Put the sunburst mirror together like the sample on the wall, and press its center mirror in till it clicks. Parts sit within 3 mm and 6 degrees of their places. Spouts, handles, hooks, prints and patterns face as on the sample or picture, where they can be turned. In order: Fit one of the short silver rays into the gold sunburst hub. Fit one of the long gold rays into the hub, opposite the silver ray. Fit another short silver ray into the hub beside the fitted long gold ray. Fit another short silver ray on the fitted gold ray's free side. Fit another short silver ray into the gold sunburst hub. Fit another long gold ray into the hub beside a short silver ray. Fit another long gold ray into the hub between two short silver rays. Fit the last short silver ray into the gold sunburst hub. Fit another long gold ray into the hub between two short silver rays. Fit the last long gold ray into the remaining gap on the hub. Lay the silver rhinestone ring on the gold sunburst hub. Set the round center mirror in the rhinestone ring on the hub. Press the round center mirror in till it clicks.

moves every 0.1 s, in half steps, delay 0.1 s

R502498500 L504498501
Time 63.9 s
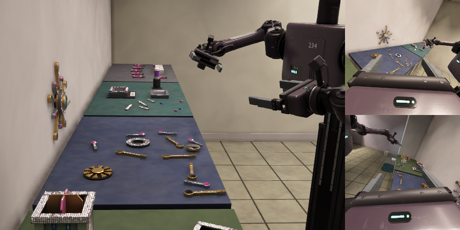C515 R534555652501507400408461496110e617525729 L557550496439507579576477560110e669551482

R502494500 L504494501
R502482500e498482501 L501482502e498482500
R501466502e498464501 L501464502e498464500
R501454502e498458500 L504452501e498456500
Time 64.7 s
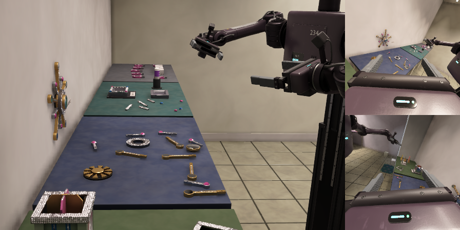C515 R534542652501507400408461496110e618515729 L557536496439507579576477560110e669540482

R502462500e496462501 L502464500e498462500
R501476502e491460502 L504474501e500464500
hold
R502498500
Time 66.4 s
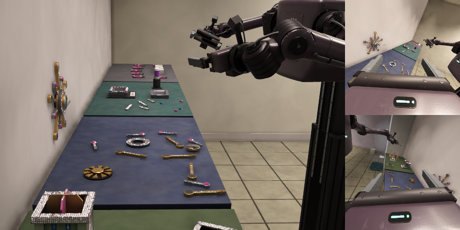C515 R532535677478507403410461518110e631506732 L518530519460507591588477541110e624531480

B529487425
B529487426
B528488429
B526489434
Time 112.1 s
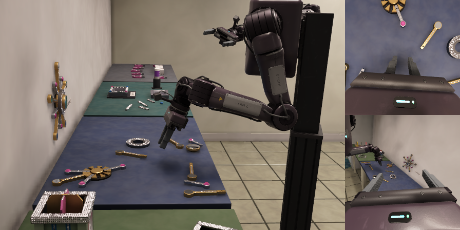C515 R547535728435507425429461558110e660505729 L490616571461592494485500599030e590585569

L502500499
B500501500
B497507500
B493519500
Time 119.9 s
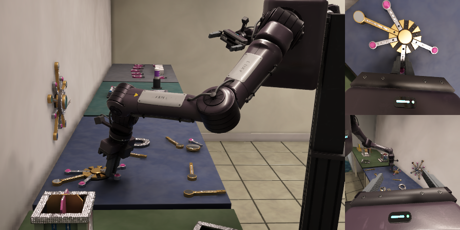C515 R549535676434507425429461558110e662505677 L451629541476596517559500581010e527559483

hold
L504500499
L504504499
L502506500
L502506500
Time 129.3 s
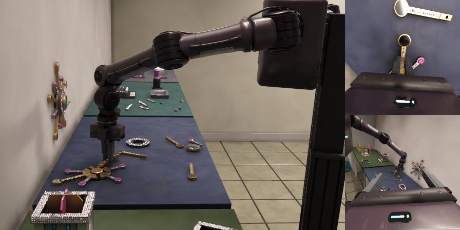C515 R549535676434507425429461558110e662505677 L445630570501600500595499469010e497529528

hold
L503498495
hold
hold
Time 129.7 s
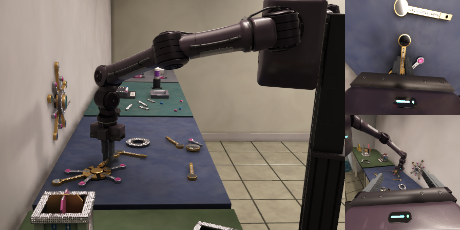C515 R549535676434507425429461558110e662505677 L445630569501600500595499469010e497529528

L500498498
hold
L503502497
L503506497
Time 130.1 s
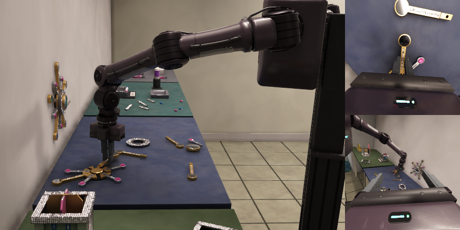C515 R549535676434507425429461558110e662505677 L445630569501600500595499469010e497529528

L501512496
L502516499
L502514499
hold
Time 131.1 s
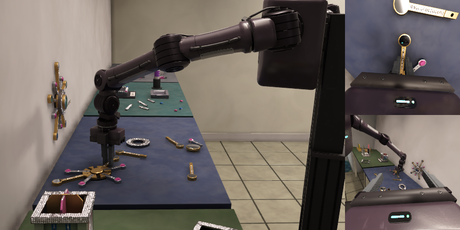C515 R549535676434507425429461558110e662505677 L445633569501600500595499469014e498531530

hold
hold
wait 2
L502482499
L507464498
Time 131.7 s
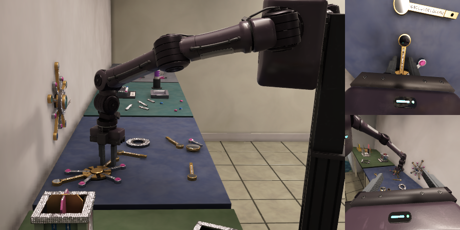C515 R549535676434507425429461558110e662505677 L445633569501600499595499469030e498531530

L524446494504496499500
L550440490509494496500
L576458484516492496500
L595480483517488496500
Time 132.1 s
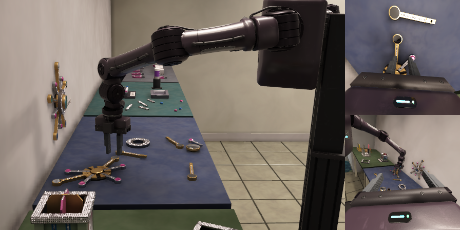C515 R549535676434507425429461558110e662505677 L452622568502600504596499472030e497525517

L603494483518488494500
L603498485520488495500
L605500483520488495500
L603498483519488497500
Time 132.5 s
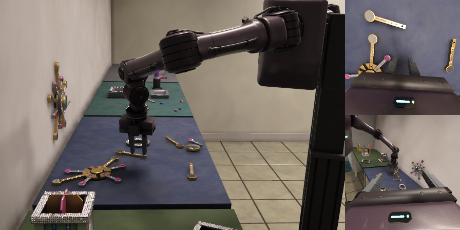C515 R549535676434507425429461558110e662505677 L475620565504598519598500481030e503526493

L603498483519488497500
L601498484519488497500
L601500484521488497500
L601502484521488499500
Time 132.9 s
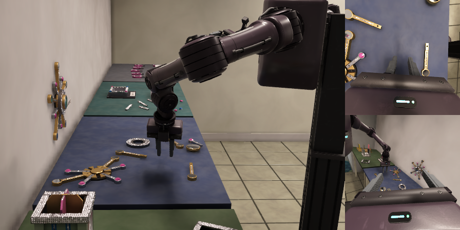C515 R549535676434507425429461558110e662505677 L497620562503594533600500491030e515528474

L595508485519490499500
L582518486517490498500
L550526490
L516528496
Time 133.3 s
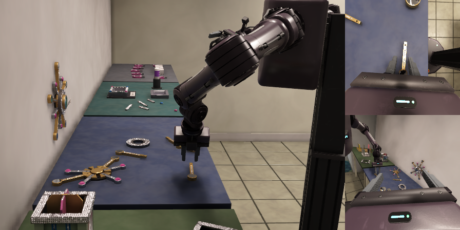C515 R549535676434507425429461558110e662505678 L516623558501589545600500499030e529527462

L500520498
hold
hold
L502498499
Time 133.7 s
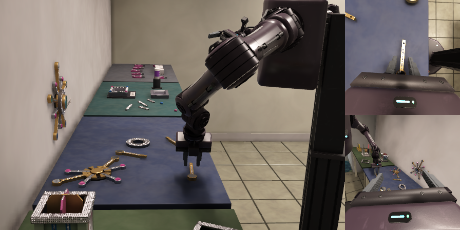C515 R548535676434507425429461558110e662505678 L517626558501589546600500499030e530528462

L502500500
L501510504
L500522506e484508513
L500524506
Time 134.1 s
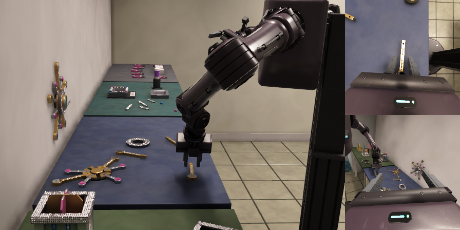C515 R549535676434507425429461558110e662505678 L517628559501589546600500499030e529529462

L500518506500500502470
L501512502
L501508502502500500500
hold
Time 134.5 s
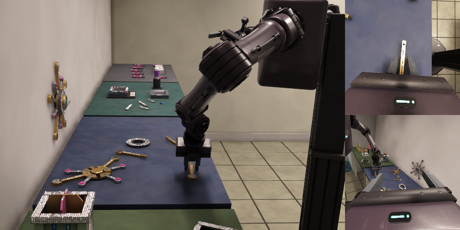C515 R549535676434507425429461558110e662505678 L517632561500589545600500499017e527531465

hold
hold
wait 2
L502482499
L499460498
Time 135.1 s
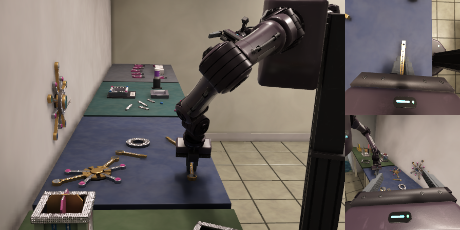C515 R549535676434507425429461558110e662505678 L517632561500589546600500499010e527531465

L474444489500496500500
L448444477500492500500
L423462468502490500500
L406484462500488500500
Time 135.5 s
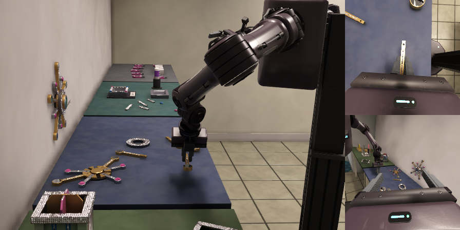C515 R549535676434507425429461558110e662505678 L511622558499589546600501502010e529526462

L399496458500488500500
L399498458500488500500
L401498458500488502500
L401498458500486502500
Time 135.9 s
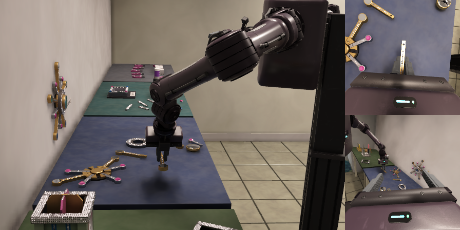C515 R549535676434507425429461558110e662505678 L489620550495589546599500511010e529524462

L401500458500486500500
L401500458500486500500e469500523
L399500458500486502500
L401502458500488502500
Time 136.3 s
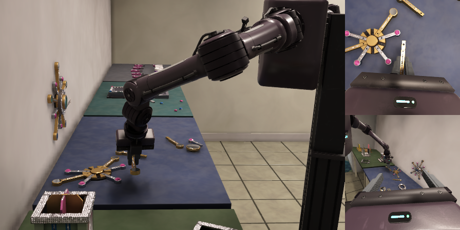C515 R549535676434507425429461558110e662505678 L466620541490589545598500521010e524524465

L412518463500488500500
L427532469500490500500
L459538481500494502500
L489532493
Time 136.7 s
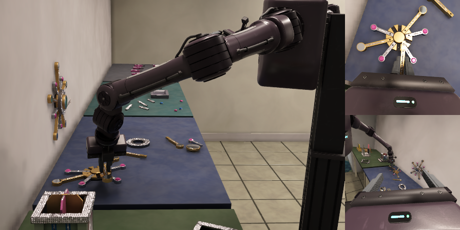C515 R549535676434507425429461558110e662505677 L446624533486589544595500530010e517527473

L502518499
hold
hold
hold
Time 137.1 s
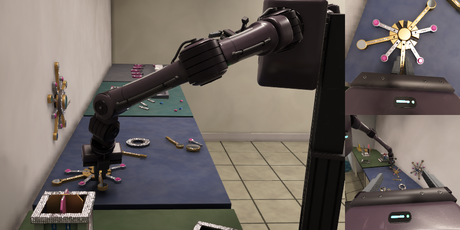C515 R549535676434507425429461558110e662505677 L444628532485589544595501531010e516529475

hold
hold
L502498500
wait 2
L502500500
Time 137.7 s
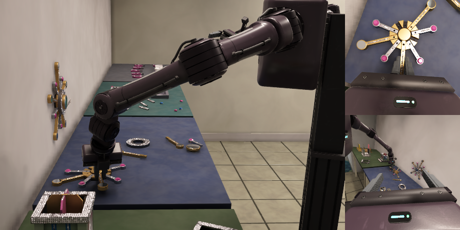C515 R549535676434507425429461558110e662505677 L444628532485589544595501531010e515529475

hold
hold
L502504499
L502510499
L502514499
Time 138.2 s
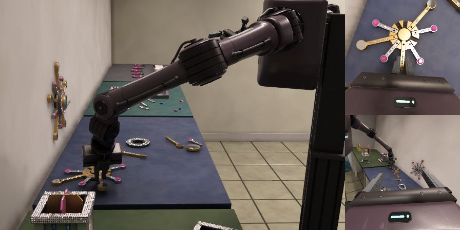C515 R549535676434507425429461558110e662505677 L444629532485589544595501531010e515530475

L502516499
L502510499
hold
hold
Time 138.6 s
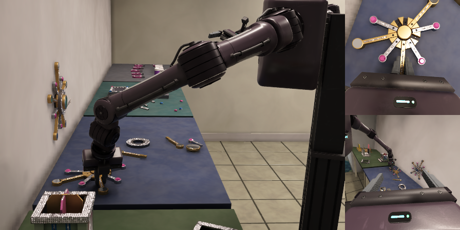C515 R549535676434507425429461558110e662505677 L445632532485589544595501531010e515531476

L502500499500500500520
hold
hold
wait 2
L500498500
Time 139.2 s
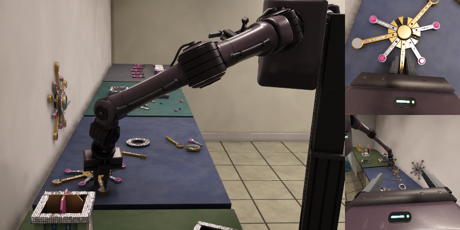C515 R549535676434507425429461558110e662505677 L445632532485589544595501531026e515531476

hold
hold
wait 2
L502480499
L503458503
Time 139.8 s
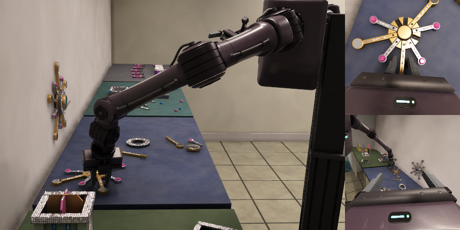C515 R549535676434507425429461558110e662505677 L445632532485589544595501531030e515531476

L516440518500498500500
L534432537
L551450558502496500500
L564478574502494500500
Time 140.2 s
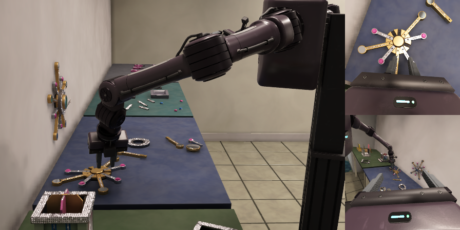C515 R549535676434507425429461558110e662505677 L449619538484589544595501532030e518526471

L570494582502494500500
L572498584502492500500
L573500585502492499500
L570498584504494501500
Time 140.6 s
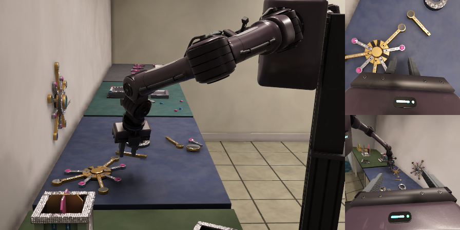C515 R549535676434507425429461558110e662505677 L465618557482588544593501538030e519527470

L570500582502494500500e479512526
L572498582502494500500
L570498582502494500500
L570500582502494500500
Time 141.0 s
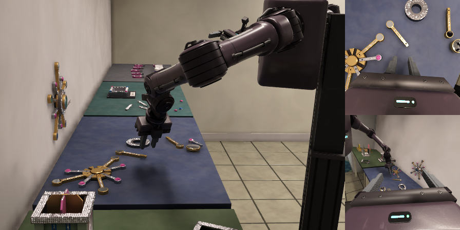C515 R549535676434507425429461558110e662505677 L480617575479587544591501542030e515531475

L572500582502494500500
L573498580502494500500
L570498582502494500500
L570500582502494500500
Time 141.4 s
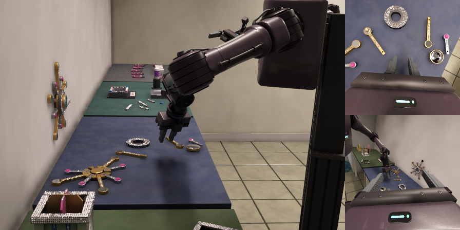C515 R549535676434507425429461558110e662505677 L496617594477587544589500546030e509538487

L570498582502494500500
L571498580502492500500
L571498580502492500500
L571502580502494500500
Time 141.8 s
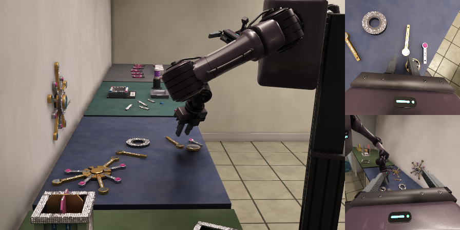C515 R549535676434507425429461558110e662505677 L511617613474586544586500551030e505547506

L564516572501494502500
L555530561502496500500
L532536535502498500500
L511534507
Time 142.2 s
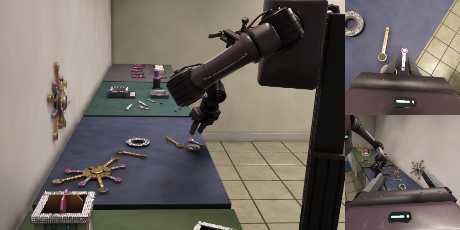C515 R549535677434507425429461558110e662505677 L524622629472585544584500555030e508555527

L501520496
hold
hold
hold
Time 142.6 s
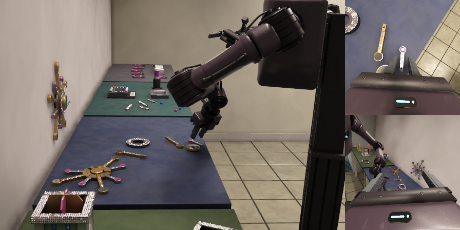C515 R549535676434507425429461558110e662505677 L525626629471585544584500555030e509556528

L498510501
L495522505
L495522505
L497518503500500500470
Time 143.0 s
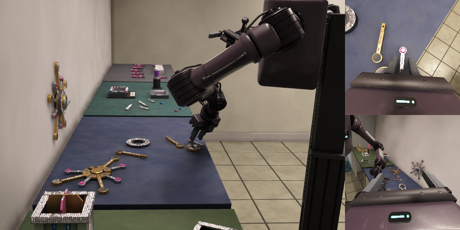C515 R549535676434507425429461558110e662505677 L524629630471585544584500555030e509556529

L498514501
L500506502
L500502500
hold
